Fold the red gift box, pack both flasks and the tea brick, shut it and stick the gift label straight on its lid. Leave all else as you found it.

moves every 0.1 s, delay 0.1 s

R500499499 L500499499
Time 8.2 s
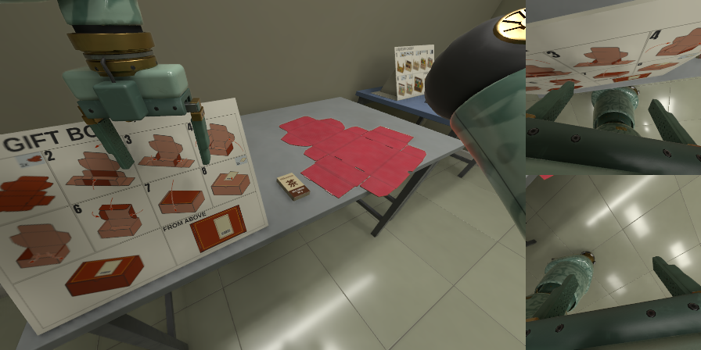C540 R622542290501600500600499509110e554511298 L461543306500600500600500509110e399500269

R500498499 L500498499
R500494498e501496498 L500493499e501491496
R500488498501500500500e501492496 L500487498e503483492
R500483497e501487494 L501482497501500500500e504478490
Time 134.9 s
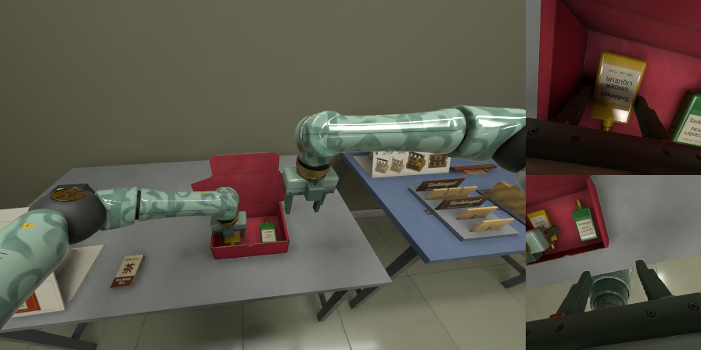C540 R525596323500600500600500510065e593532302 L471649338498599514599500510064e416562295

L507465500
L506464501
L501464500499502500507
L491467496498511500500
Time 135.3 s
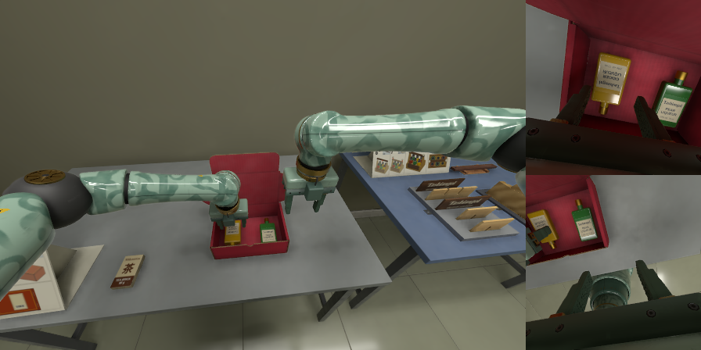C540 R525596323500600500600500510065e593532302 L473632338498599514599500510064e415553296

L480474492498520500507
L467484488498525500500
L455493484497526500507
L448500481497525501500
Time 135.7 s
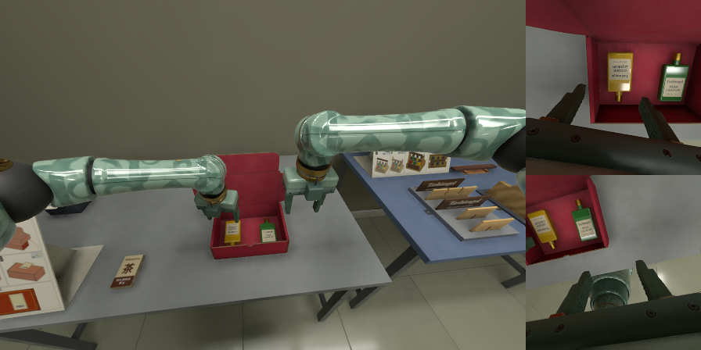C540 R525596323500600500600500510065e593532302 L465621335502599512599500484079e403547292

L444505478497525501507
L441508478497525501500
L439509477498525502507
L439508477498525502500
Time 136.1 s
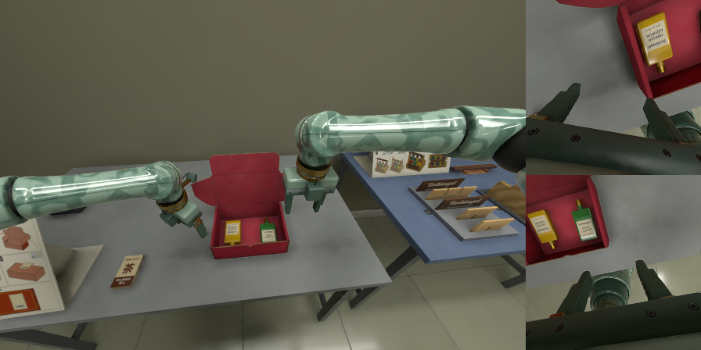C540 R525596323500600500600500510065e594532302 L440622326505600507585500447093e383549278

L439508477498526502507
L441508478498526502500e475499460
L444510478498525503503e480498463
L449514480498525503500
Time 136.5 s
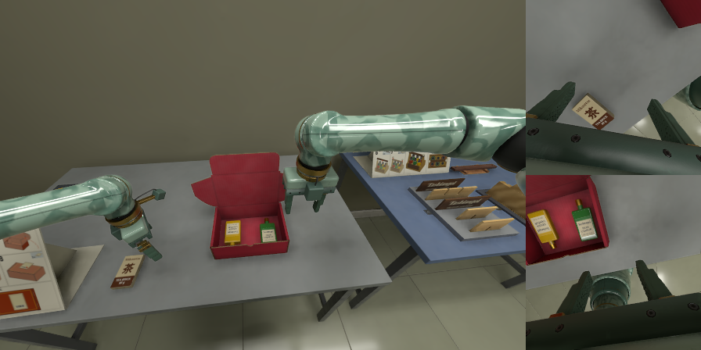C540 R525596323500600500600500510065e594532302 L413626317504600503558500419107e369550259

L456520481498526503500
L470525484499526502500
L482527487500524502500
L492517493500514502500
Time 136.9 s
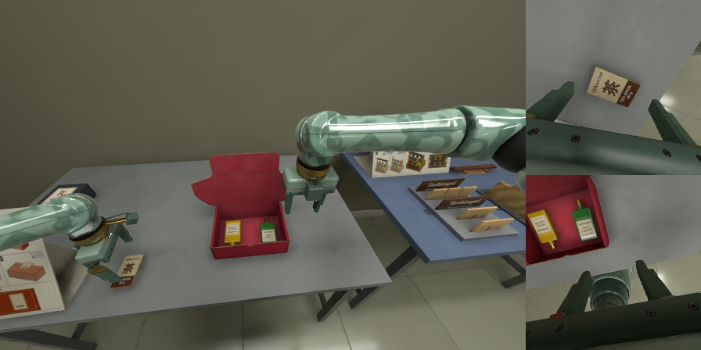C540 R525596323500600500600500510065e594532302 L395635309502600500523500403109e365552248

L498505498
hold
L500499499500500500500
hold
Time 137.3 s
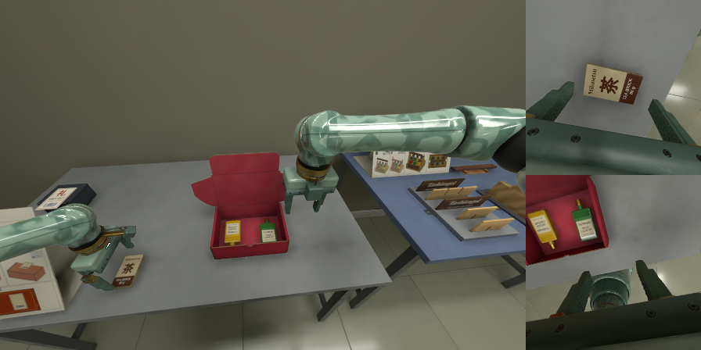C540 R525596323500600500600500510065e594532302 L392639307500600500510500401109e365554247

hold
hold
hold
L501500500
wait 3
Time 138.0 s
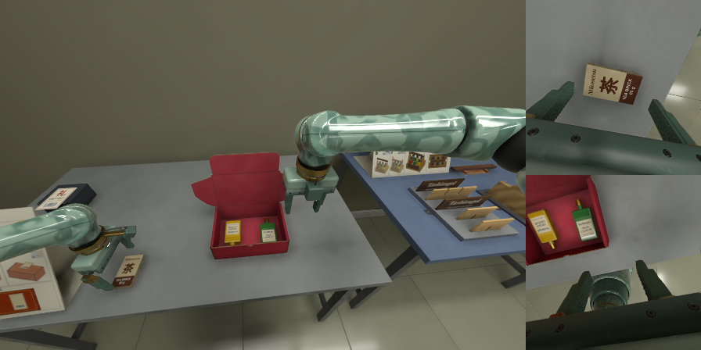C540 R525596323500600500600500510065e594532302 L392639307500600500510500401109e365554247

L501515500
L501530501
L500527501
L500516500
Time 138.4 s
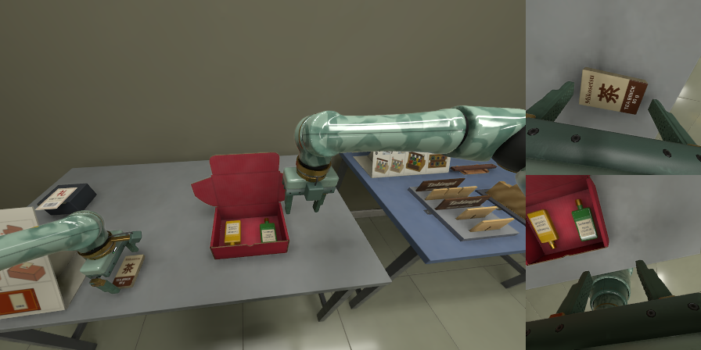C540 R525596323500600500600500510065e594532302 L393647307500600500510500401109e366556249

L500507500
hold
hold
L500499499500500500494
hold
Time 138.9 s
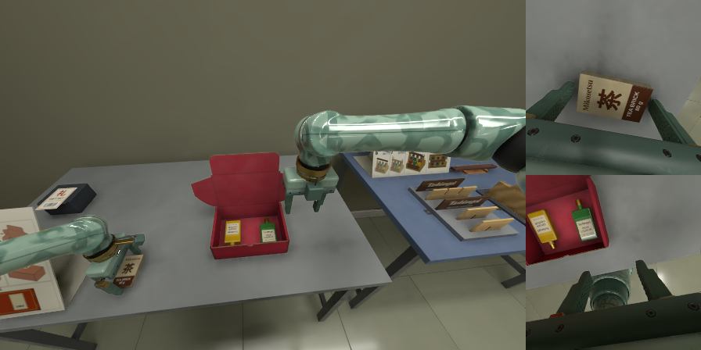C540 R525596323500600500600500510065e594532302 L393650307500600500510500401109e367558250

L500499499500500500494
L501500500500500500494
L501500500500500500494
L500500499500500500494
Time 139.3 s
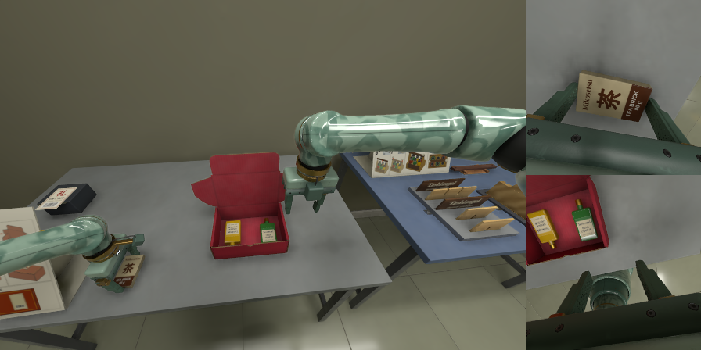C540 R525596323500600500600500510065e594532302 L393650307500600500511500401098e367558250

L500499499500500500494
hold
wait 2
L500498500
L500489500
